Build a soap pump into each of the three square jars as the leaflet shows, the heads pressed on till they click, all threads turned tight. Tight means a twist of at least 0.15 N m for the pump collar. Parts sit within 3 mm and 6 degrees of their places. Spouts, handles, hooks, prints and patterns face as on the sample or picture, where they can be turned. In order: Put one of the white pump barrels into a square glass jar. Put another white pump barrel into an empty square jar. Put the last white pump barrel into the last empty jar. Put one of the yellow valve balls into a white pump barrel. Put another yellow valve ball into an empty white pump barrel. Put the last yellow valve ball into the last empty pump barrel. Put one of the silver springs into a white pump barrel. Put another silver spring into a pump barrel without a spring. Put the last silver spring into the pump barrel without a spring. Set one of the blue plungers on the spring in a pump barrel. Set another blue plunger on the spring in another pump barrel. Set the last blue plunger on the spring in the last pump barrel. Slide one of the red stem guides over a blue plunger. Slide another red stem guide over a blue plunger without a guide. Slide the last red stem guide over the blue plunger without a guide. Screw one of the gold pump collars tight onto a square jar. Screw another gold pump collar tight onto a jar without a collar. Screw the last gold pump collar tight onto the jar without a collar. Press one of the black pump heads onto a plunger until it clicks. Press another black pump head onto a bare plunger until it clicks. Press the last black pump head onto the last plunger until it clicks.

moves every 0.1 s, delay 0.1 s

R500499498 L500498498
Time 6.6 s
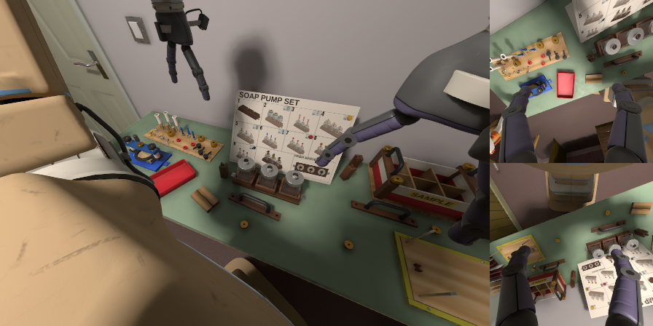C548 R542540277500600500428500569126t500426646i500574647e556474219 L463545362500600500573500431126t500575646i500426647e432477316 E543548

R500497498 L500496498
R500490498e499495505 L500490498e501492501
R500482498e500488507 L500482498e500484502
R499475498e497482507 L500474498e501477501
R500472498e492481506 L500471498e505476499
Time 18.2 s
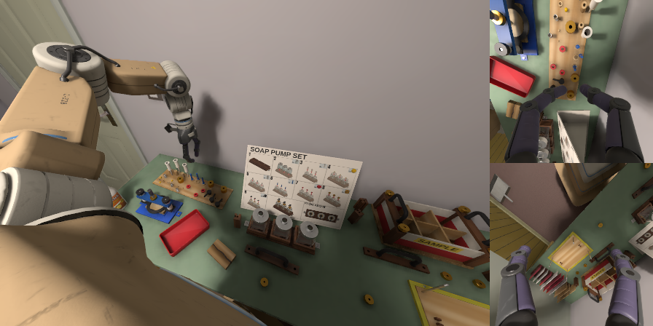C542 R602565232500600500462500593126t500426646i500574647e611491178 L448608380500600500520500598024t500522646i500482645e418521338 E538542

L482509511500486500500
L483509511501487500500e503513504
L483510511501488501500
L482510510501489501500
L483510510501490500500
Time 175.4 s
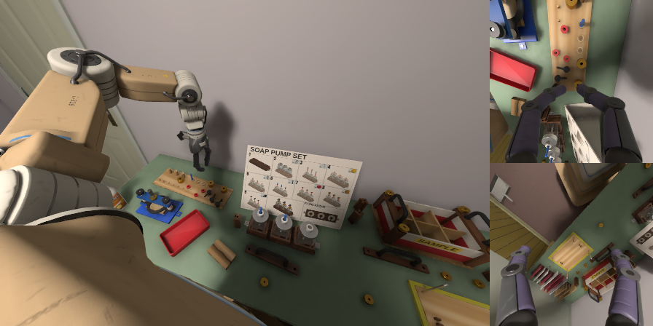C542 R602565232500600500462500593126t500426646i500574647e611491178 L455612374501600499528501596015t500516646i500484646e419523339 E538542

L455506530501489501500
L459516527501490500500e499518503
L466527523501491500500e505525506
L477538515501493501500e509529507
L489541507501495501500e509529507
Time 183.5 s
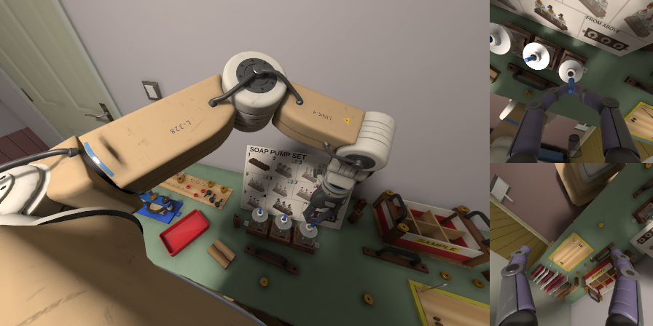C542 R602565232500600500462500593126t500426646i500574647e610490178 L553612312500600500599500514001t500508645i500491646e502522316 E538542

hold
L499502502500500502500
L500505504500500503500
L499507503
L498507501
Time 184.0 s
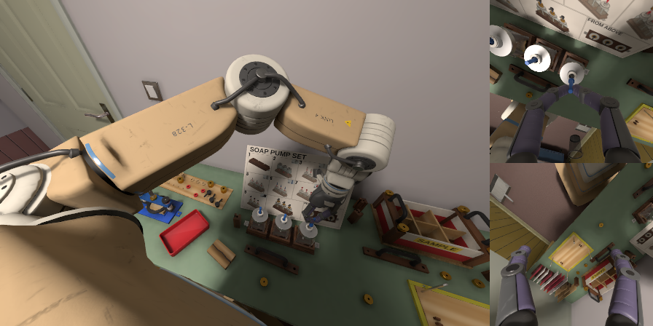C542 R602565232500600500462500593126t500426646i500574647e610490178 L553614313497600500599503514001t500508645i500491646e504523314 E538542

L498507500
L498507500
L498506499
L498505498500500500500
L498504498
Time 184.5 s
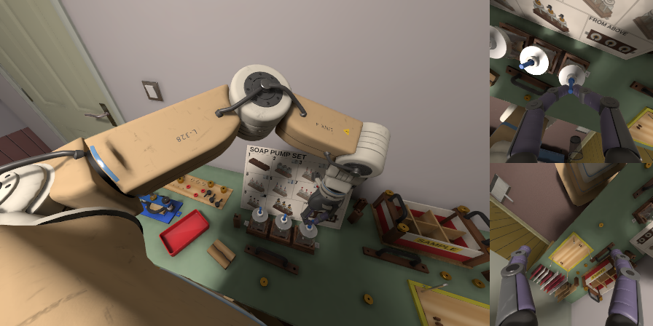C542 R602565232500600500462500593126t500426646i500574647e610490178 L553617313497600500599503514001t500508645i500491646e504525314 E538542

hold
hold
hold
L498503501t500478488i500533479
L497506501t500477487i500534478
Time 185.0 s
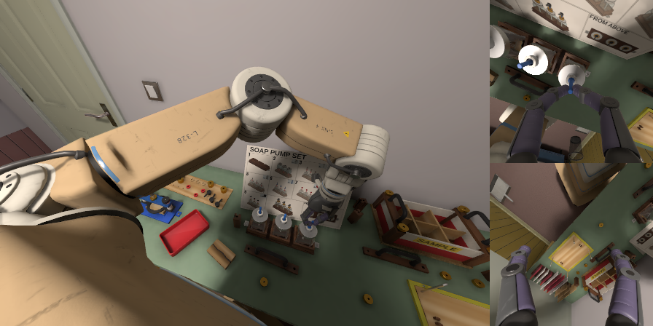C542 R602565232500600500462500593126t500426646i500574647e610490178 L553618313497600500599503514001t500508645i500491646e504526314 E538542

L497508501i500535478
L498508500
L498505500
hold
hold
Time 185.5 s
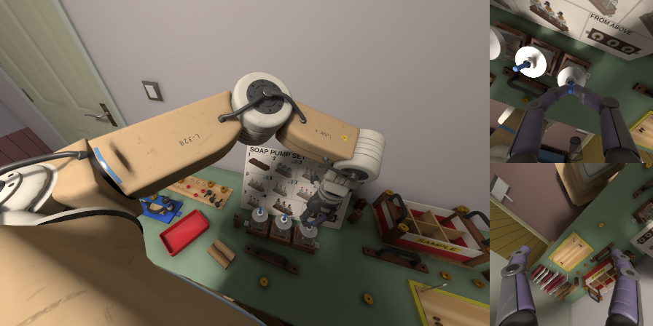C542 R602565232500600500462500593126t500426646i500574647e610490178 L553621314497600500599503514000t500508645i500491646e505528314 E538542

L498500500
L498498501t500483491i500527485
Lt500494497i500510496
Lt500501500i500499500
Lt500503500i500497500
Lt500504500i500496500
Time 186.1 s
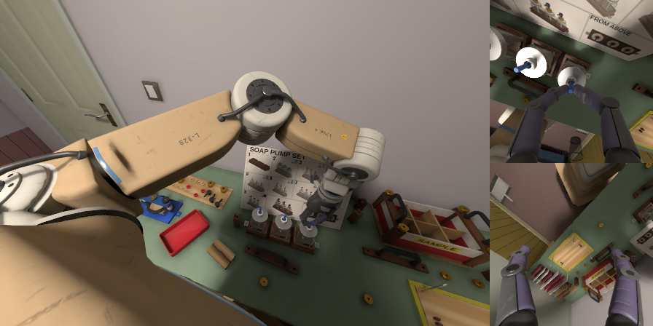C542 R602565232500600500462500593126t500426646i500574647e610490178 L553620314497600500599503514003t500510645i500490646e505528314 E538542

hold
hold
Lt500502500
L498497500t500507500i500494500
L498492500t500508500i500492500
L498485500
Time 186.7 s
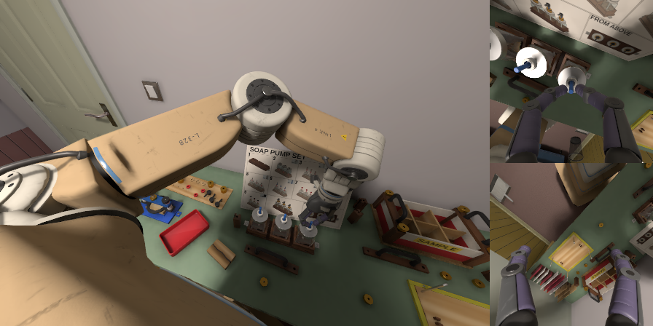C542 R602565232500600500462500593126t500426646i500574647e610490178 L553620314497600500599503514016t500517646i500484646e504527314 E538542

L494474501
L488465505500499500500
L476465512500495500500
L463473519500492500500
L455487523499490500500
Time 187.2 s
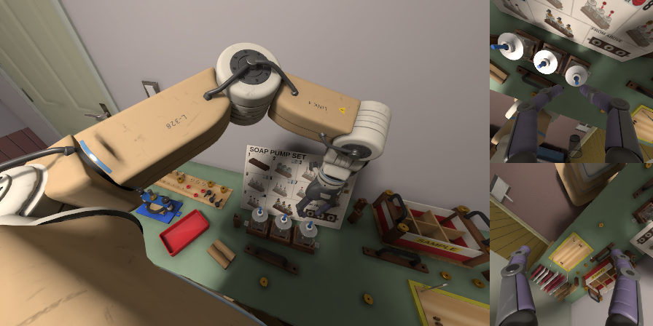C542 R602565232500600500462500593126t500426646i500574647e610490178 L548607317498600500599502517026t500522646i500479646e498518318 E538542

L451497526499488500500
L451504526500486501500
L451505525500484501500
L451505524500483501500
L450506526500482500500
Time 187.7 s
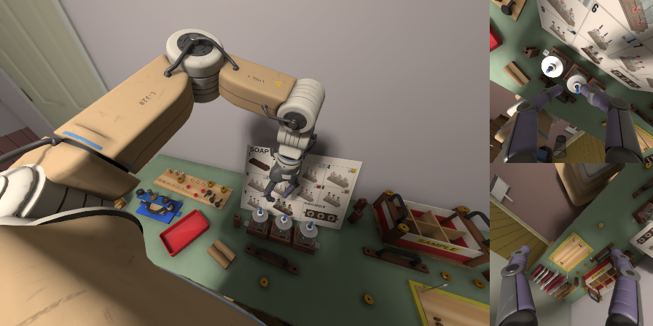C542 R602565232500600500462500593126t500426646i500574647e610491178 L525605329498600500592502539026t500522646i500478646e476516335 E538542

L451506526500481500500e455504515
L451505525500481500500
L452505525501480500500
L452505525501480500500
L452505526501480500500
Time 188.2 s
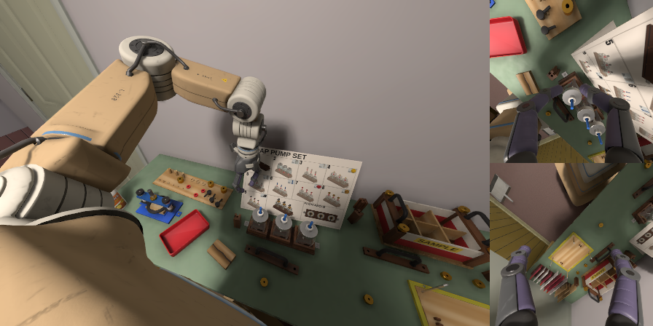C542 R602565232500600500462500593126t500426646i500574647e610491178 L498609344499600499571501570026t500522646i500478646e446520343 E538542

L451505526500480500500
L452505525500481500500
L451505525501481501500e462506494
L452505525501482500500
L454506525501483500500
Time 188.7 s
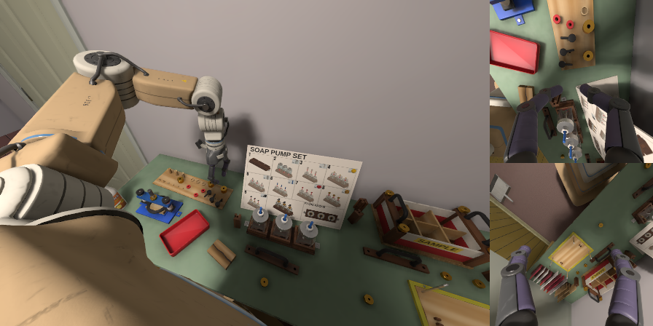C542 R602565232500600500462500593126t500426646i500574647e610491178 L475612357499600499545501589026t500522646i500478646e428524342 E538542

L456513523501484500500
L458523521500485500500
L470535515500487500500
L482543509501489500500
L492546503501491500500
